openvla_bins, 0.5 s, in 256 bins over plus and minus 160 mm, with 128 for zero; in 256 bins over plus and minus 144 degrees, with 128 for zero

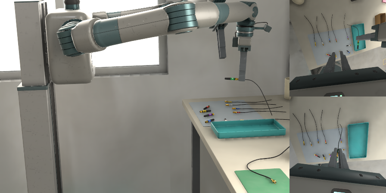R 382 -75 1781, 0 96 29, -18 28 -94, 8. L 330 -174 1923, 9 99 -5, 0 -5 -100, 20. Camera 563, -3 -97 -25

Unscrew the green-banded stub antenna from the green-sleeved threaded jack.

119 123 101 131 144 135 0 121 140 82 117 135 124 40
